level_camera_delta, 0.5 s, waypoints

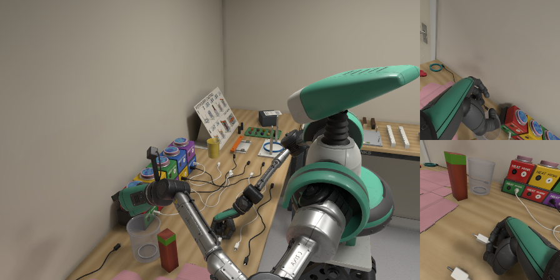R 6 900 972, -14 89 -42, -96 -2 28, 0, tips 19 38 104, 19 53 106, 7 44 64, -10 41 58, -22 41 52. L -246 537 794, -20 46 86, 93 -17 31, 15, tips 18 -26 107, 17 -68 107, 6 -43 74, -10 -40 67, -21 -39 60. Base. Camera 895, -2 43 90, 100 4 0

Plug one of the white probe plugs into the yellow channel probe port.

R500503500500500500500t501511495i502491495m500501499r499503498l500501499 L499500500500500500501t500500500i500500500m500501500r500500500l500499500 B500500500
